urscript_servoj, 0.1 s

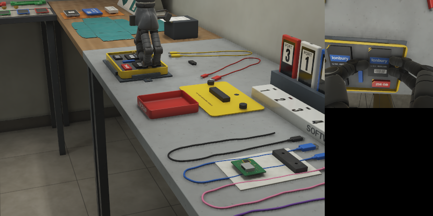R joints -15 132 0 121 -53 25 -90, 567 -549 881, -2 0 -100, -71 -71 1, 47, tips 0 -35 159, 15 34 160, -15 34 160. Torso joints 498. Base. Camera -636 -1196 1278, 83 41 -37, 44 -90 -1
servoj([-0.2638, 2.3043, -0.0060, 2.1107, -0.9232, 0.4376, -1.5733])
rq_move(177)
set_thumb([0.000, -0.035, 0.159])
set_index([0.015, 0.034, 0.160])
set_middle([-0.015, 0.034, 0.160])
set_torso([0.498])
set_base([0.000, 0.000, 0.0000])

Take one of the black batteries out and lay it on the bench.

servoj([-0.2695, 2.3133, 0.0003, 2.1133, -0.9260, 0.4343, -1.5656])
rq_move(202)
set_thumb([0.000, -0.030, 0.156])
set_index([0.015, 0.029, 0.159])
set_middle([-0.015, 0.028, 0.158])
set_base([0.000, 0.000, 0.0002])
